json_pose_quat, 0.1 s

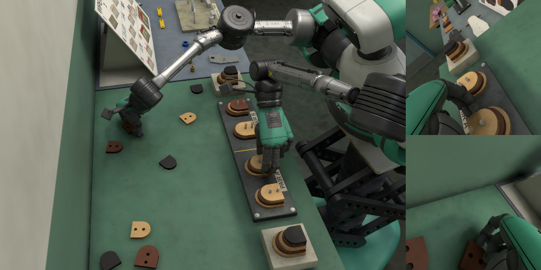R 709 -160 855, 0 -1 -100, 36 -93 1, 22, tips 16 21 106, 17 73 107, 6 43 71, -10 40 62, -21 39 56. L 408 98 907, 3 2 -100, -8 -100 -2, 44, tips 15 -17 125, 24 -75 126, 6 -75 125, -10 -42 60, -21 -40 54. Camera 711 658 1624, -18 -68 -71, -96 27 -1
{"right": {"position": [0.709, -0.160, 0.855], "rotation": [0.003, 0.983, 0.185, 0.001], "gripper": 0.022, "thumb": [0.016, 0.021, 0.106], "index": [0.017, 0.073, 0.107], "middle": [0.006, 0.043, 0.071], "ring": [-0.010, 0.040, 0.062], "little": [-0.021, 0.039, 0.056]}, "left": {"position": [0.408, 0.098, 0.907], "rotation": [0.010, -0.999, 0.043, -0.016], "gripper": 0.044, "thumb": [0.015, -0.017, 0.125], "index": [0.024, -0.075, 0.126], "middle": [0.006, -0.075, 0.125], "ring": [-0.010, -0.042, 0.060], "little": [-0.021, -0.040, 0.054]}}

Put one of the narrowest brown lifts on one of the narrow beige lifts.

{"right": {"position": [0.709, -0.160, 0.854], "rotation": [0.002, 0.983, 0.186, 0.000], "gripper": 0.008, "thumb": [0.016, 0.023, 0.105], "index": [0.017, 0.069, 0.106], "middle": [0.006, 0.043, 0.068], "ring": [-0.010, 0.040, 0.059], "little": [-0.020, 0.040, 0.055]}, "left": {"position": [0.409, 0.098, 0.907], "gripper": 0.029, "thumb": [0.016, -0.022, 0.124], "index": [0.023, -0.073, 0.125], "middle": [0.006, -0.072, 0.124], "ring": [-0.010, -0.041, 0.060]}}
